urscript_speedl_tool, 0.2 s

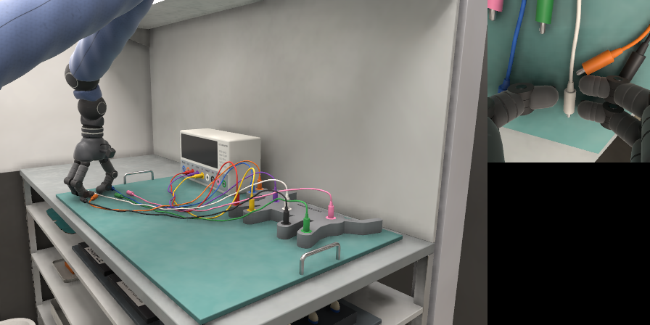R -451 326 1150, -7 100 4, -54 -1 -84, 20, tips 0 -23 158, 15 20 159, -15 21 160. Base. Camera 1230, 0 19 98, 100 0 0

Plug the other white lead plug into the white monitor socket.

speedl(in_tool([0.015, 0.004, -0.002, 0.00, 0.00, 0.00]), a=5)
rq_move(221)
set_thumb([0.000, 0.000, 0.000])
set_index([0.000, 0.000, 0.000])
set_middle([0.000, 0.000, 0.000])
set_base([0.000, 0.000, 0.00])
